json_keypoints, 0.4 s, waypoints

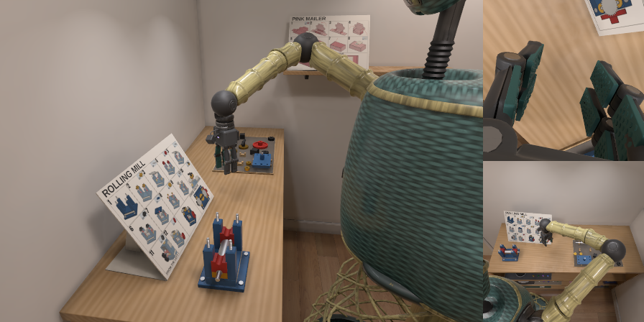R 609 46 160, 0 1 -100, 92 -39 0, 50. Base. Camera 43 771 624, 51 -74 -44, -83 -56 -1
{"arm": {"points": [608.7, 45.0, 279.7, 576.8, 59.2, 159.7, 641.2, 32.2, 159.7]}, "base": [0.0, 0.0, 0.000]}

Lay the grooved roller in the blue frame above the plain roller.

{"arm": {"points": [695.1, -68.4, 257.2, 660.6, -66.9, 137.1, 730.4, -68.4, 137.3]}}
